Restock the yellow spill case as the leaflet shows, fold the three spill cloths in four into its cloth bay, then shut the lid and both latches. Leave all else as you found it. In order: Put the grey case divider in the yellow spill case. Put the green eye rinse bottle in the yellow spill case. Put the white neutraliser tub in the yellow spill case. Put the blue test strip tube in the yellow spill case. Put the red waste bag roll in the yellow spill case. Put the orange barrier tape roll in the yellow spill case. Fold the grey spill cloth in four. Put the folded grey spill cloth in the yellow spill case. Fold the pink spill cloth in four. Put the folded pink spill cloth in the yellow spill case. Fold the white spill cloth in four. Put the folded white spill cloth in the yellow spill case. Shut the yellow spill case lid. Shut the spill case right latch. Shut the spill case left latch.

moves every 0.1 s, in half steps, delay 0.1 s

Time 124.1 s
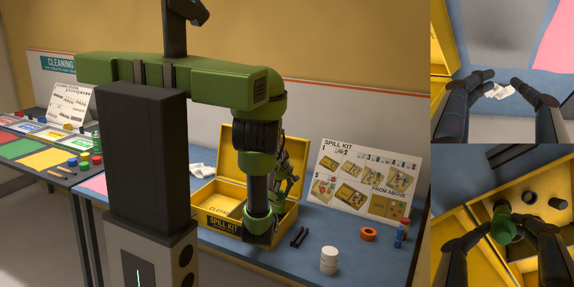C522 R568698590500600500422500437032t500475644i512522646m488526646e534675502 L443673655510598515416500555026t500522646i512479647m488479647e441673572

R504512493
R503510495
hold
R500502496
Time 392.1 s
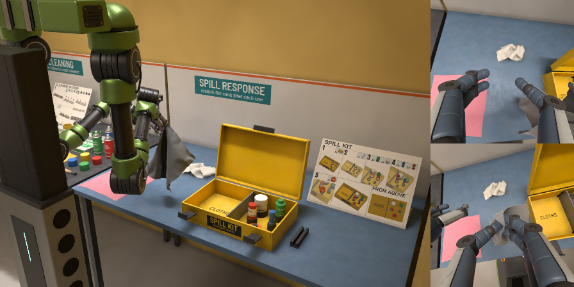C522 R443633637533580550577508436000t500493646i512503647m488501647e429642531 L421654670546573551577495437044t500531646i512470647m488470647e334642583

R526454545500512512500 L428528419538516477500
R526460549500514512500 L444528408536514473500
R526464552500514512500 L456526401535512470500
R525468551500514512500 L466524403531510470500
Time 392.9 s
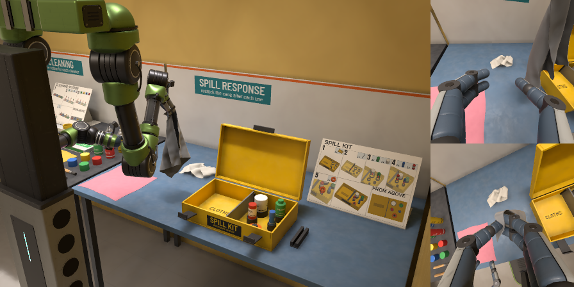C522 R451623651530584545566515427000t500493646i512503647m488501647e434638553 L406661645568538562567499426044t500531646i512470647m488470647e315631548

hold
hold
hold
hold
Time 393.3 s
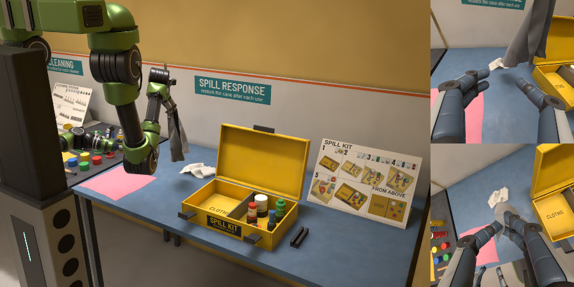C522 R452622653530584545565516426000t500493646i512503647m488501647e434638554 L406661643570534563567500426044t500531646i512470647m488470647e314630546

hold
hold
R498500499 L502498497
hold
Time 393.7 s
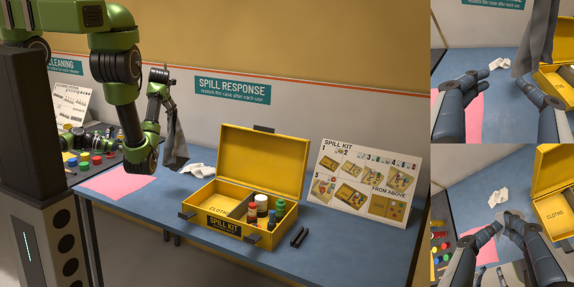C522 R452622653530584545565516426000t500493646i512503647m488501647e434638554 L406662643570534563567500426044t500531646i512470647m488470647e314630546

L502500497
R498498499
hold
hold
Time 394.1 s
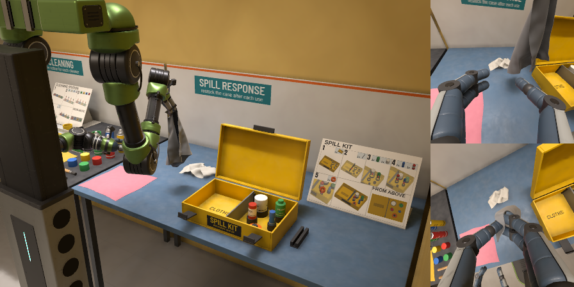C522 R451622653530584545565516426000t500493646i512503647m488501647e434638554 L406662643570534563567500426044t500531646i512470647m488470647e313630546

L499498497
hold
hold
hold
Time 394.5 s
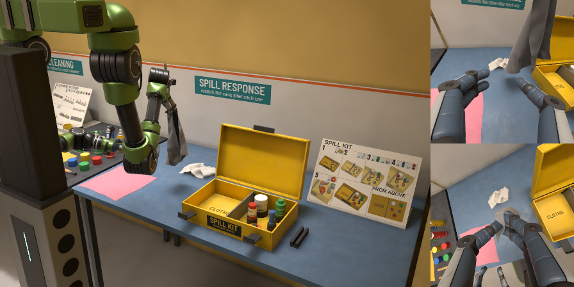C522 R451622653530584545565516426000t500493646i512503647m488501647e434638554 L406662643570534563567500426044t500531646i512470647m488470647e313630546

hold
hold
hold
hold
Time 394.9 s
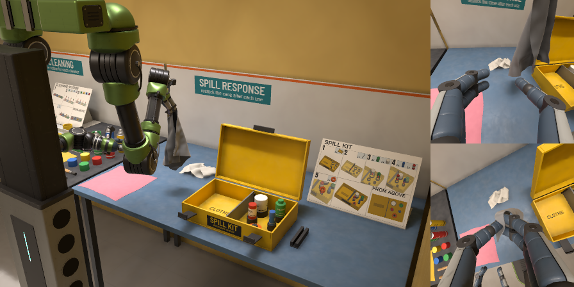C522 R451622653530584545565516426000t500493646i512503647m488501647e434638554 L406662643570534563567500426044t500531646i512470647m488470647e313630546

hold
hold
hold
hold
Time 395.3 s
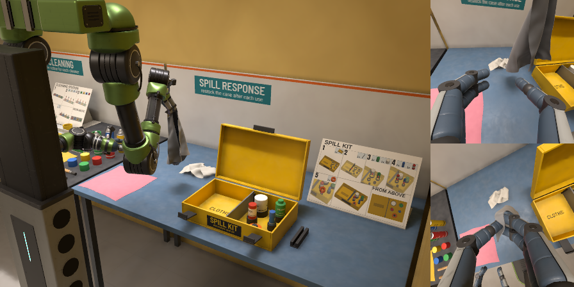C522 R451622653530584545565516426000t500493646i512503647m488501647e434638554 L406662643570534563567500426044t500531646i512470647m488470647e313630546

hold
hold
hold
hold
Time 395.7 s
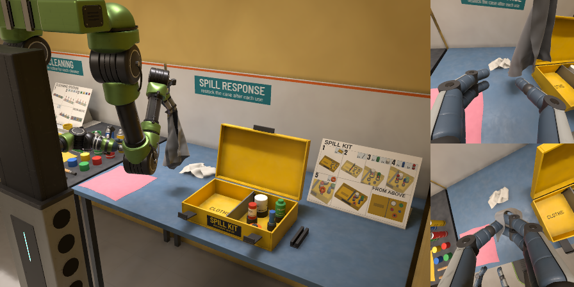C522 R451622653530584545565516426000t500493646i512503647m488501647e434638554 L406662643570534563567500426044t500531646i512470647m488470647e313630546

hold
hold
hold
hold
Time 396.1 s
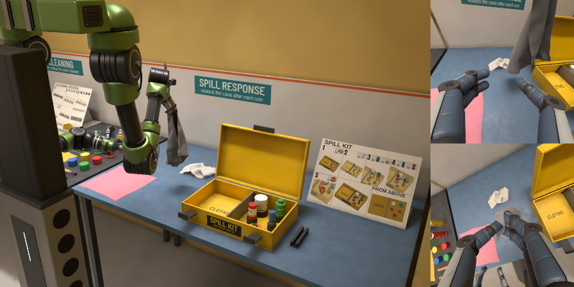C522 R451622653530584545565516426000t500493646i512503647m488501647e434638554 L406662643570534563567500426044t500531646i512470647m488470647e313630546

hold
hold
hold
hold
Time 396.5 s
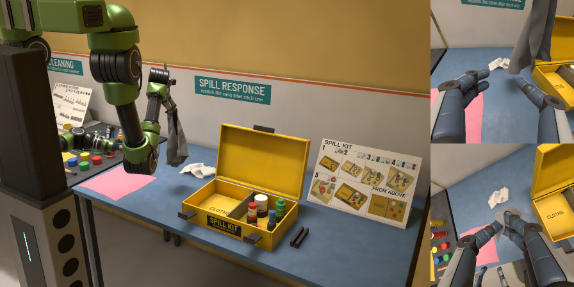C522 R451622653530584545565516426000t500493646i512503647m488501647e434638554 L406662643570534563567500426044t500531646i512470647m488470647e313630546

hold
hold
hold
hold
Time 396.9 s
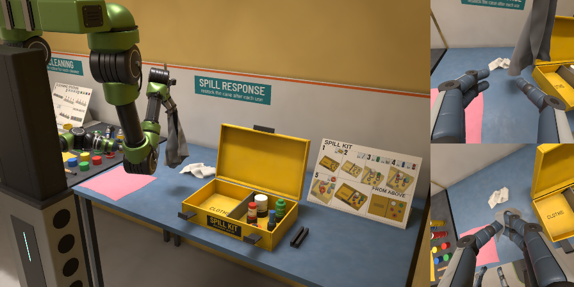C522 R451622653530584545565516426000t500493646i512503647m488501647e434638554 L406662643570534563567500426044t500531646i512470647m488470647e313630546

hold
hold
hold
hold
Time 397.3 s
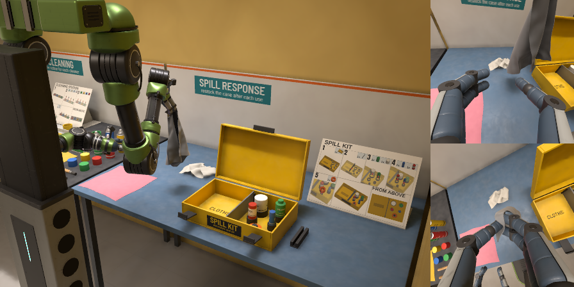C522 R451622653530584545565516426000t500493646i512503647m488501647e434638554 L406662643570534563567500426044t500531646i512470647m488470647e313630546

hold
hold
hold
hold
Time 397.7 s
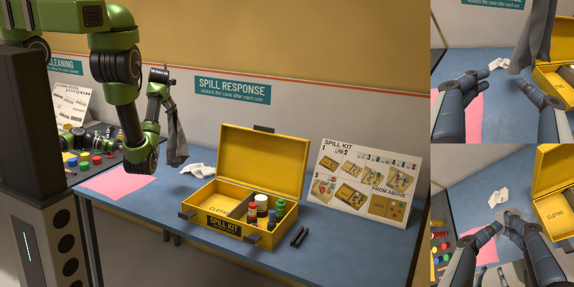C522 R451622653530584545565516426000t500493646i512503647m488501647e434638554 L406662643570534563567500426044t500531646i512470647m488470647e313630546

hold
hold
hold
hold
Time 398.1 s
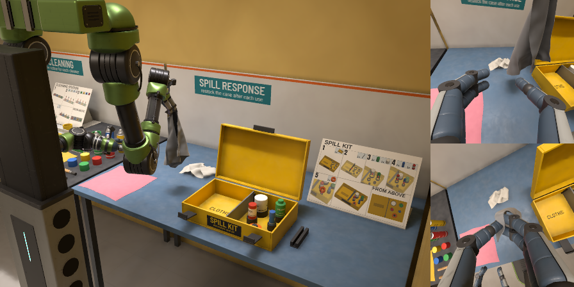C522 R451622653530584545565516426000t500493646i512503647m488501647e434638554 L406662643570534563567500426044t500531646i512470647m488470647e313630546

hold
hold
hold
hold
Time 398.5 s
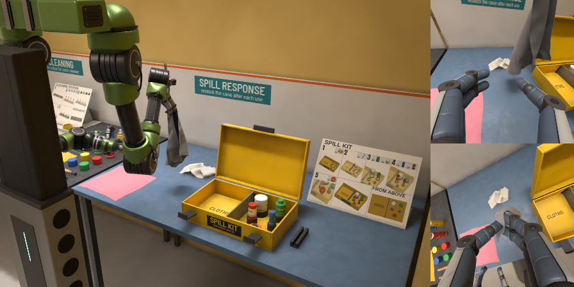C522 R451622653530584545565516426000t500493646i512503647m488501647e434638554 L406662643570534563567500426044t500531646i512470647m488470647e313630546

hold
hold
hold
hold
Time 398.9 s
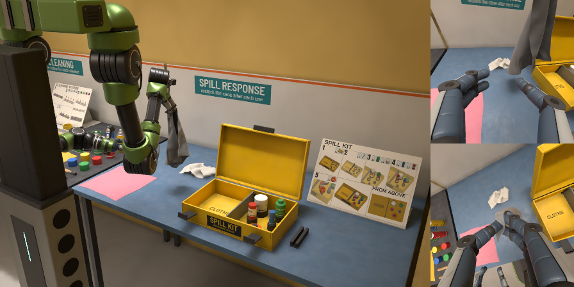C522 R451622653530584545565516426000t500493646i512503647m488501647e434638554 L406662643570534563567500426044t500531646i512470647m488470647e313630546

hold
hold
hold
hold
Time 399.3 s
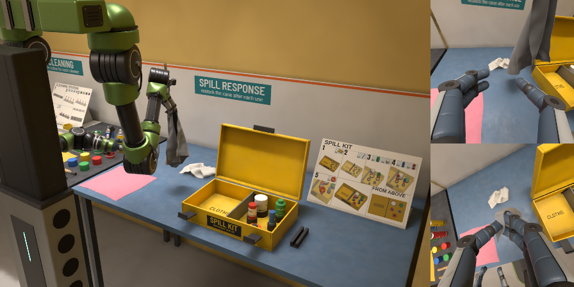C522 R451622653530584545565516426000t500493646i512503647m488501647e434638554 L406662643570534563567500426044t500531646i512470647m488470647e313630546

hold
hold
hold
hold
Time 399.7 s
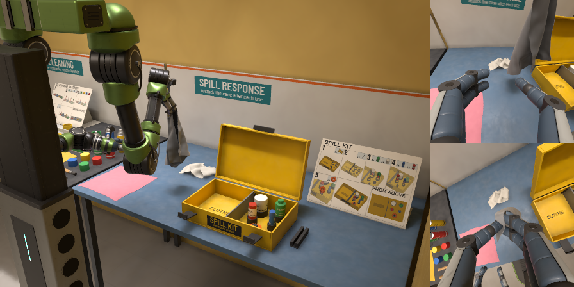C522 R451622653530584545565516426000t500493646i512503647m488501647e434638554 L406662643570534563567500426044t500531646i512470647m488470647e313630546

hold
hold
hold
hold
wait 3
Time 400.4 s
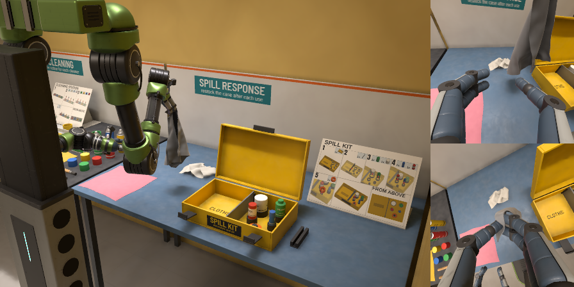C522 R451622653530584545565516426000t500493646i512503647m488501647e434638554 L406662643570534563567500426044t500531646i512470647m488470647e313630546

hold
R497498501500502500500 L507498497t500495500i500505500m500505500
R496498507500506500500 L514498497500496500500
R492498516500512500500 L530496498500492500500t500495500m500505500
R488500526500516500500 L543496496500488500500t500494500i500505500m500505500
R485498535500522500500 L558494494500484500500t500498499i500501500m500501500
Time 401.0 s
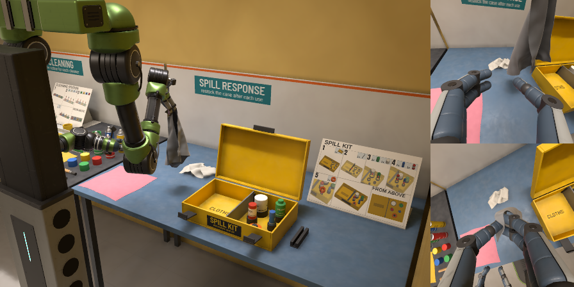C522 R451622654531584543562516423000t500493646i512503647m488501647e434637556 L409661643568535565569500427034t500526646i512475646m488475647e309631550

R482498543500526500500 L568494493500482500500t500491497i500507498m500506498
R481498545500530500500 L575492493501480498500t500497499i500502499m500502499
R482498548502532501500 L580490494501480498500t500490497i500507498m500508498
R480498547503532499500 L581490492501480498500t500503501i500499501m500500501
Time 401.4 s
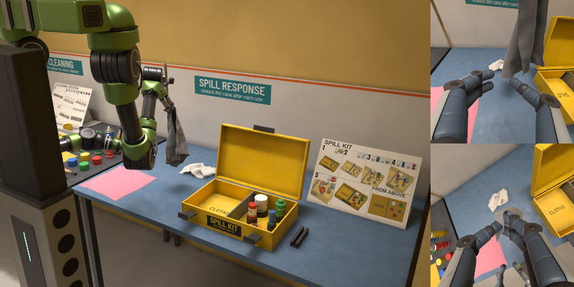C522 R449622661537585538551516416000t500493646i512503647m488501647e431635562 L419661643561535571576500435023t500520644i512479645m488479645e304633563

R481498545503530499500 L581490492501480498500t500496500i500503500m500503500
R484496537501526498500 L579492495501482498500t500505502i500498501m500497501
R488496530500520500500 L574496499501486498500m500498501
R492496521500514500500 L563500504i500498501
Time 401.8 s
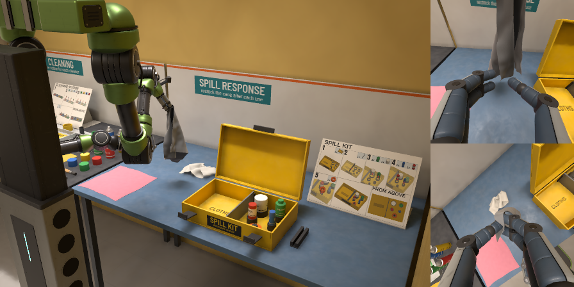C522 R446622668543584532537516409000t500493646i512503647m488501647e428633568 L431660643553535577582501443021t500519645i512481646m488481646e309637575

L554506508
L540506508498498499500
L527506505
hold
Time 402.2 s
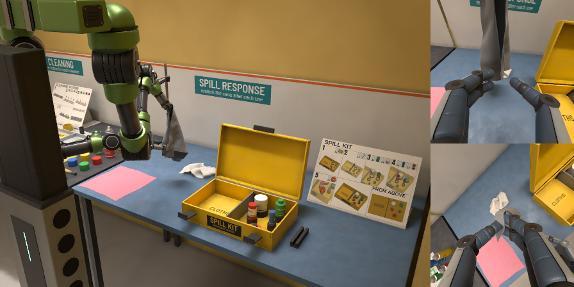C522 R445622670544585530533516407000t500493646i512503647m488501647e428632570 L439661644552534579584500445025t500522645i512479647m488479647e316640579

hold
hold
hold
R499500497
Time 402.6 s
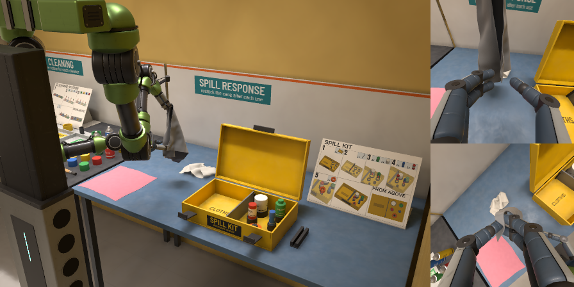C522 R445622670544585530533516407000t500493646i512503647m488501647e428632570 L440661644552535578584500445026t500522645i512479647m488479647e316640579

hold
hold
hold
hold
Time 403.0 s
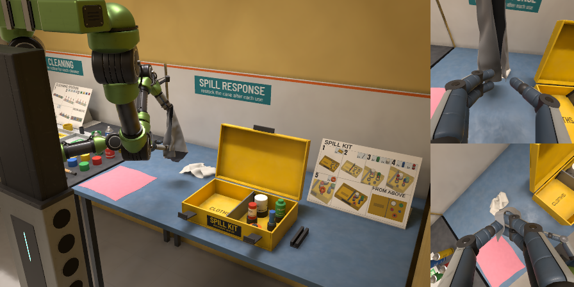C522 R445622670544585530533516407000t500493646i512503647m488501647e428632569 L440662645552535578584500445026t500522645i512479647m488479647e316640579

hold
hold
hold
hold
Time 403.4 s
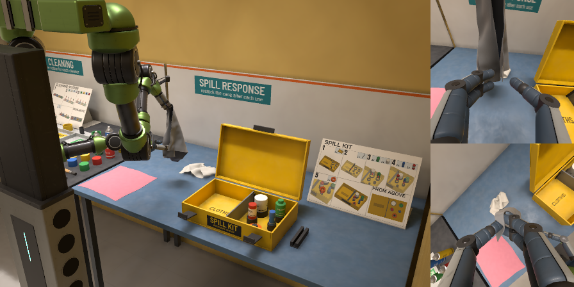C522 R445622670544585530533516407000t500493646i512503647m488501647e428632569 L440661645552535578584500445026t500522645i512479647m488479647e316640579

hold
hold
hold
hold
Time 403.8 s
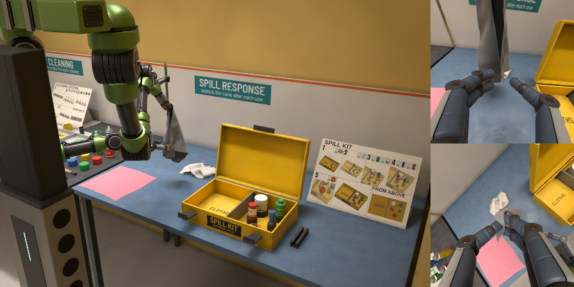C522 R445622670544585530533516407000t500493646i512503647m488501647e428632569 L440661645552535578584500445026t500522645i512479647m488479647e316640579

hold
hold
hold
hold
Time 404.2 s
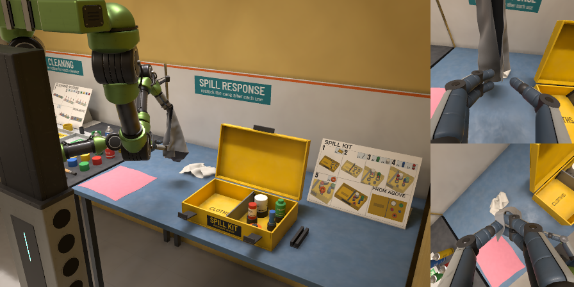C522 R445622670544585530533516407000t500493646i512503647m488501647e428632569 L440661645552535578584500445026t500522645i512479647m488479647e316640579

hold
hold
hold
hold
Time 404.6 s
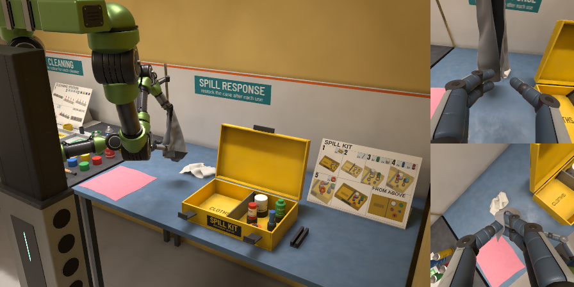C522 R445622670544585530533516407000t500493646i512503647m488501647e428632569 L440661645552535578584500445026t500522645i512479647m488479647e316640579

hold
hold
hold
hold
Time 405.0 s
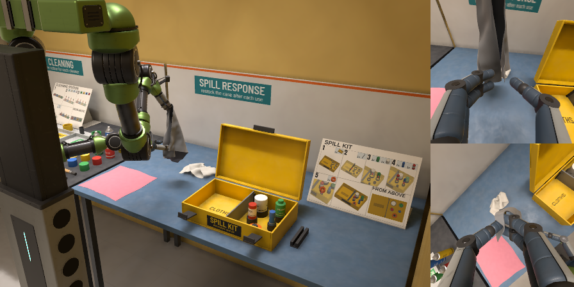C522 R445622670544585530533516407000t500493646i512503647m488501647e428632569 L440661645552535578584500445026t500522645i512479647m488479647e316640579

hold
hold
hold
hold
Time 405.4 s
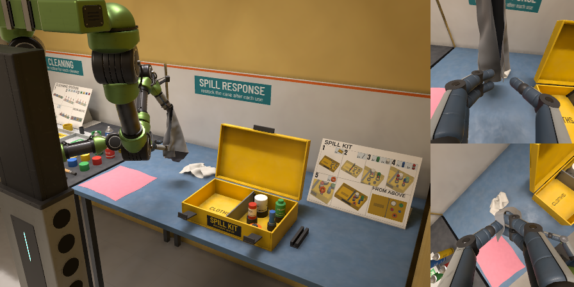C522 R445622670544585530533516407000t500493646i512503647m488501647e428632569 L440661645552535578584500445026t500522645i512479647m488479647e316640579

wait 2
L505502503
L508504510
L515508517
L520510524
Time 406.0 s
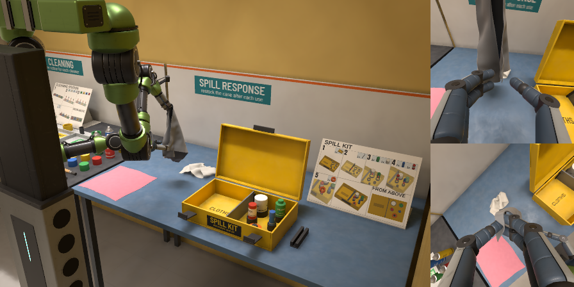C522 R445622670544585530533516407000t500493646i512503647m488501647e428632569 L441662646552534578584500445026t500522645i512479647m488479647e318640579

L524512529
L526512530
L526512530
L524512529
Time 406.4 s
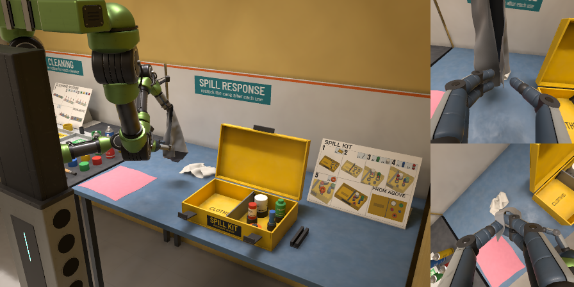C522 R445622670544585530533516407000t500493646i512503647m488501647e428632569 L445664650552535578584500445026t500522645i512479647m488479647e323641581

L522510526
L518510521
hold
hold
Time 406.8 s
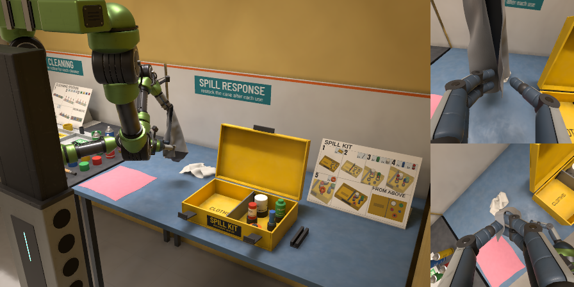C522 R445622670544585530533516407000t500493646i512503647m488501647e428632569 L448666654552535578584500445026t500522645i512479647m488479647e327642582

L502498501
hold
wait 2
Lt500497500i500504500m500504500
Lt500496500i500505500m500505500
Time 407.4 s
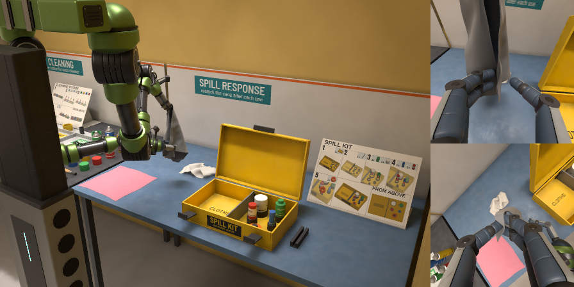C522 R445622670544585530533516407000t500493646i512503647m488501647e428632569 L449666655551535578584500445025t500522645i512479647m488479647e328642583

Lt500496500i500505500m500505500
Lt500496500i500505500m500505500
Lt500496500i500505500m500505500
Lt500496500i500505500m500505500
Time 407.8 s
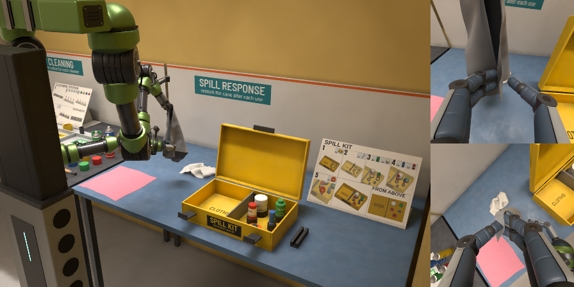C522 R445622670544585530533516407000t500493646i512503647m488501647e428632569 L449666655551535578584500445015t500517645i512485647m488485647e328642583

Lt500496500i500505500m500505500
Lt500496500i500505500m500505500
Lt500496500i500505500m500505500
Lt500496500i500505500m500505500
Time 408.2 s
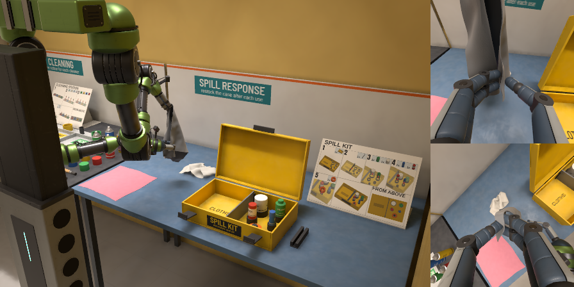C522 R445622670544585530533516407000t500493646i512503647m488501647e428632569 L449666655551535578584500445005t500512645i512490647m488490647e328642583

Lt500496500i500505500m500506500
Lt500496500i500505500m500506500
Lt500496501i500505500m500506500
Lt500495500i500505499
